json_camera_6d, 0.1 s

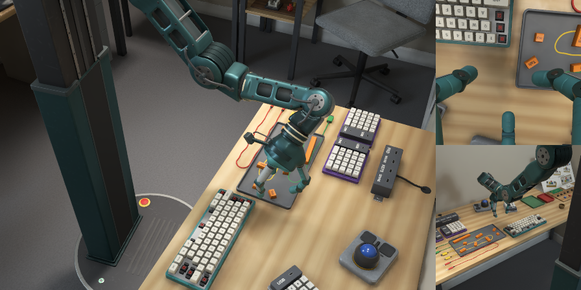R 147 96 1170, -9 70 71, 78 -39 48, 73, tips 0 -52 153, 36 21 149, -36 21 149. Base. Camera 1784, 0 -73 -69
{"arm": {"position": [0.147, 0.096, 1.170], "rotation": [-0.615, -0.603, 0.509, 0.783, -0.391, 0.484], "gripper": 0.073, "thumb": [0.000, -0.052, 0.153], "index": [0.036, 0.021, 0.149], "middle": [-0.036, 0.021, 0.149]}, "base": [0.000, 0.000, 0.000]}

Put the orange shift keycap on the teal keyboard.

{"arm": {"position": [0.160, 0.074, 1.195], "rotation": [-0.723, -0.538, 0.434, 0.685, -0.475, 0.552], "gripper": 0.054, "thumb": [0.000, -0.042, 0.149], "index": [0.025, 0.015, 0.137], "middle": [-0.025, 0.015, 0.137]}, "base": [0.000, 0.000, 0.000]}
